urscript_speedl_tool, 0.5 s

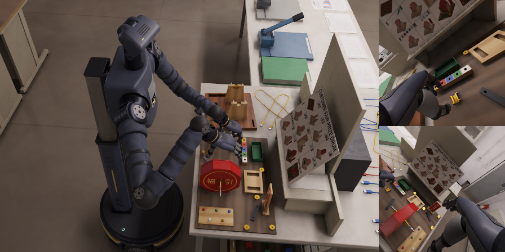R 154 1127 921, 0 100 0, 98 0 19, 96, tips 15 -12 123, 21 106 124, 4 106 125, -13 107 122, -28 104 102. L 258 1454 1277, 0 100 0, -100 0 -2, 23, tips 15 -20 125, 15 -73 126, 6 -43 74, -10 -40 66, -21 -39 60. Base. Camera 1535, 1 73 69, 100 -2 0

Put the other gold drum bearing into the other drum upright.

speedl(in_tool([0.000, 0.000, 0.000, 0.00, 0.00, 0.00]), a=5) # right
rq_move(0) # right
set_thumb([0.000, 0.000, 0.000]) # right
set_index([0.000, 0.000, 0.000]) # right
set_middle([0.000, 0.000, 0.000]) # right
set_ring([0.000, 0.000, 0.000]) # right
set_little([0.000, 0.000, 0.000]) # right
speedl(in_tool([0.001, -0.001, 0.087, 0.00, 0.00, 0.00]), a=5) # left
rq_move(194) # left
set_thumb([0.000, 0.000, 0.000]) # left
set_index([0.000, 0.000, 0.000]) # left
set_middle([0.000, 0.000, 0.000]) # left
set_ring([0.000, 0.000, 0.000]) # left
set_little([0.000, 0.000, 0.000]) # left
set_base([0.000, 0.000, 0.000])
